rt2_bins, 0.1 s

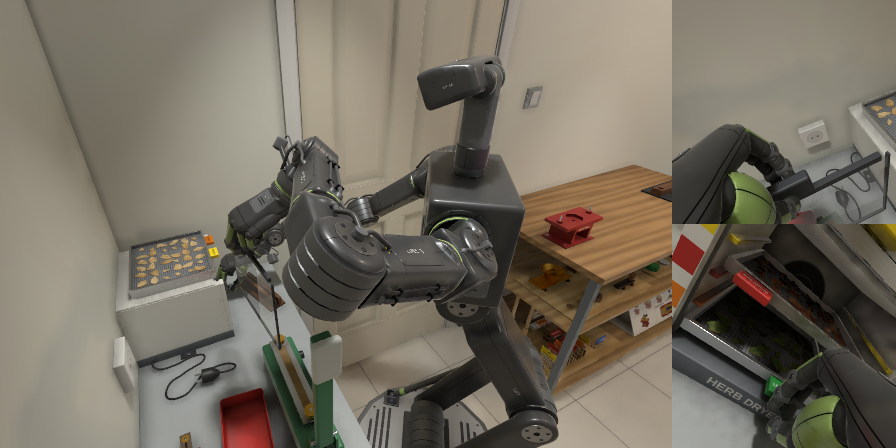R 664 -44 50, 25 15 -96, 80 53 29, 3, tips 15 37 124, 24 56 126, 6 55 125, -10 40 66, -21 39 60. L 439 211 408, 26 -14 -96, -71 -70 -9, 7, tips 15 -37 123, 23 -59 125, 6 -58 125, -10 -43 56, -22 -42 51. Base. Camera 135 766 814, 19 -84 -51, -98 -21 -1

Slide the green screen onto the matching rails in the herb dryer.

0 133 132 128 134 120 128 241 128 128 128 128 128 128 128 128 128 128 128 128 128 128 128 128 128 128 128 128 128 255 128 128 128 128 128 128 128 128 128 128 128 128 128 128 128 128 128 128
